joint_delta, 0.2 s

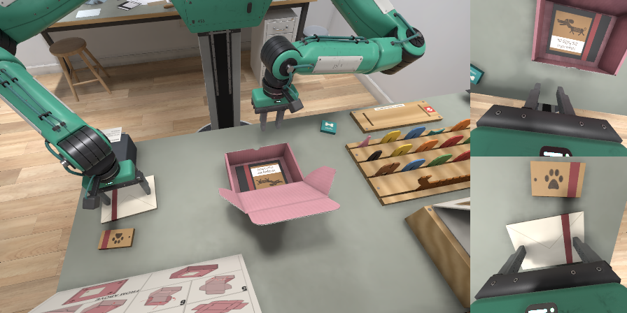R joints 65 59 -88 100 73 -72 37, 547 -361 21, 1 0 -100, 11 -99 0, 99. L joints 58 30 -75 119 64 -101 83, 443 73 105, 1 0 -100, 1 -100 0, 34. Torso joints 698. Base. Camera 881 -108 579, -59 10 -80, 19 98 -2

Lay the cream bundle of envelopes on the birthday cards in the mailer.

R497455494527472482527501 L501500501500501499500500 B500500500
